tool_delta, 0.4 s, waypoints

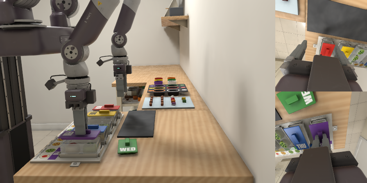R -173 247 773, -1 100 0, -9 0 -100, 13. L -76 219 1190, 1 100 0, -9 0 -100, 94. Base. Camera 330, -1 18 98, 100 4 0

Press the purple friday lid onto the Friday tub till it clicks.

R500501509500500500496 L500500500500500500501 B500500500
